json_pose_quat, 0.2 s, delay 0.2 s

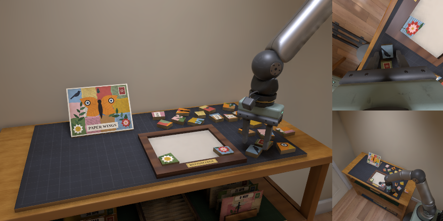R 484 -45 52, 0 0 -100, 61 -80 0, 49. Base. Camera 942 545 449, -28 -87 -40, -95 30 1
{"arm": {"position": [0.484, -0.045, 0.052], "rotation": [0.001, -0.948, -0.319, 0.000], "gripper": 0.049}, "base": [0.000, 0.000, 0.000]}

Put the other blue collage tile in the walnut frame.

{"arm": {"position": [0.484, -0.044, 0.034], "rotation": [0.001, -0.946, -0.324, -0.001]}}
